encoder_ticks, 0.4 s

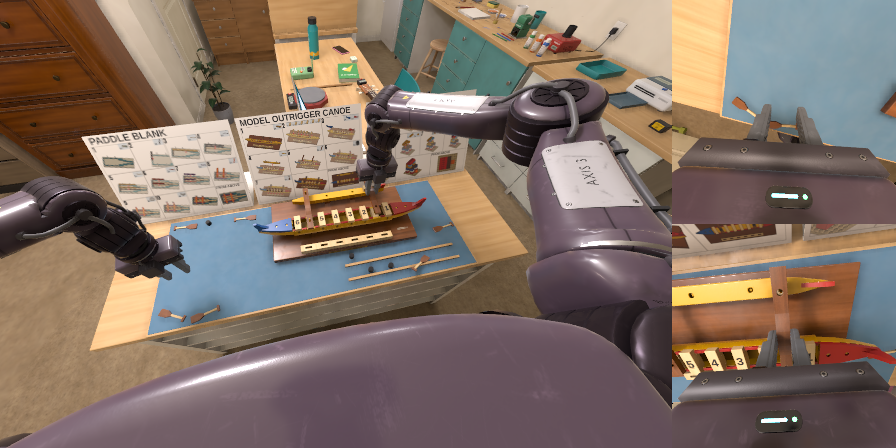R joints 94 30 -115 68 -70 12 -50, 586 -230 124, 0 1 -100, -1 -100 -1, 17. L joints 104 70 -121 109 -71 -2 -38, 417 348 127, 0 0 -100, 24 -97 0, 34. Torso joints 786. Base. Camera 125 -13 684, 53 -11 -84, -20 -98 0
3123,2390,740,2824,1254,2186,1478,17,3230,2842,668,3291,1241,2029,1614,34,786,0,0,2048

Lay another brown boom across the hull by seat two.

3105,2385,737,2810,1269,2180,1474,0,3230,2842,668,3290,1240,2029,1615,34,786,0,0,2048
